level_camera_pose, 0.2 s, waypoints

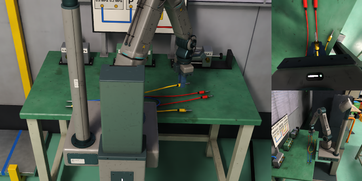R 232 900 1321, 0 100 -1, 32 -1 -95, 14. Base. Camera 1008, 1 58 81, 100 -2 0
R558725580500600499532499405014 B500500500

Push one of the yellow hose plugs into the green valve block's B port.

R555715588500600499554499416000
